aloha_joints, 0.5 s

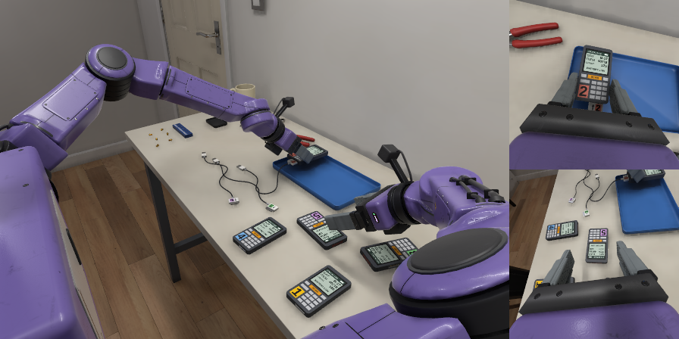R joints 111 19 47 70 22 -62 103, 590 14 873, -9 80 -59, 99 11 0, 80. L joints 119 39 36 79 76 30 43, 727 327 831, 70 1 -71, 0 -100 -1, 59. Torso joints 611. Camera 154 -362 1299, 45 74 -50, 84 -54 -4
[2.075, 0.679, 0.621, 1.384, 1.333, 0.516, 0.757, 0.63, 1.946, 0.325, 0.826, 1.214, 0.386, -1.088, 1.801, 0.85, 0.611]

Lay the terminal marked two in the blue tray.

[2.036, 0.673, 0.616, 1.380, 1.271, 0.477, 0.835, 0.52, 1.947, 0.326, 0.826, 1.216, 0.386, -1.087, 1.800, 0.85, 0.611]
